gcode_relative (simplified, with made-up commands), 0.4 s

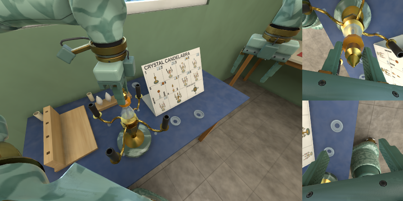R 608 -185 321, 0 0 -100, -29 -96 0, 87. L 337 188 329, 0 0 -100, 94 34 0, 36. Base. Head 21 48. Camera 152 28 562, 63 24 -74, 36 -93 0

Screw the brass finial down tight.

T2 G91 G1 X0.5 Y0.1 Z0.5 A0.0 B0.0 C0.3 S0.0
